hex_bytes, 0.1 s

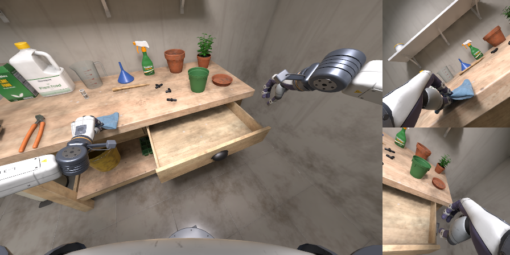R 311 295 437, -1 98 21, -3 -21 98, 22, tips 15 28 124, 24 65 125, 6 65 125, -10 40 66, -22 40 59. L -414 411 401, -24 69 68, 22 73 -65, 0, tips 14 -38 126, 24 -49 125, 6 -52 126, -10 -40 59, -21 -40 53. Base. Camera 607, 0 73 68, 100 0 0

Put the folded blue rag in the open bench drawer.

800800800800800800C5980080080080080080080080080080080080080080080080D78C7C872E83C840FFF8008008008008008008008008008008008007FE7FC7EE800800800
